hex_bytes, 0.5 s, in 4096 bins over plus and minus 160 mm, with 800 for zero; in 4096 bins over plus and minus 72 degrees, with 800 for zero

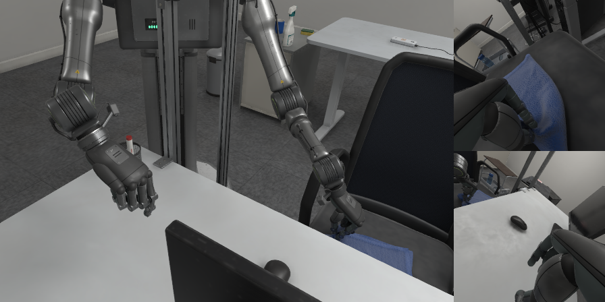R -176 579 618, 1 100 -1, 89 -2 -46, 31, tips 18 22 148, 17 90 149, 8 52 88, -12 48 79, -25 46 71. L 411 898 848, -11 99 5, -91 -12 39, 0, tips 7 -41 148, 22 -56 148, 8 -53 75, -12 -51 67, -26 -49 60. Camera 1482, 3 56 82, 100 -5 0

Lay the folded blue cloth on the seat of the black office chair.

8047FA7FB800800800BA28008008008008008008008008008008008008008008007E48107BA7FC8256DEFFF800800800800800800800800800800800800800800800
